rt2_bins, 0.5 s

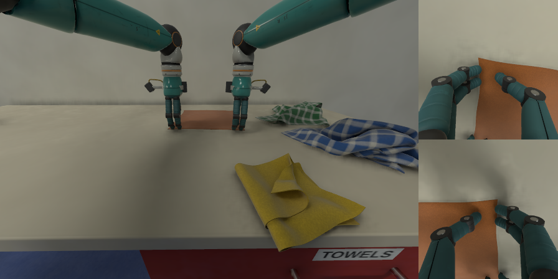R 640 -94 817, -1 1 -100, -100 9 1, 21, tips 0 -20 145, 12 19 147, -12 18 146. L 650 112 817, 0 1 -100, 100 4 0, 21, tips 0 20 145, 12 -19 146, -12 -19 147. Base. Head 0 26. Camera 192 0 976, 90 0 -44, 0 -100 0

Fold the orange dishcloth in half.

0 133 128 128 128 128 128 243 128 133 128 128 122 128 128 122 128 134 128 129 128 128 128 243 128 123 128 128 134 128 128 135 128 128 128 128 128 128
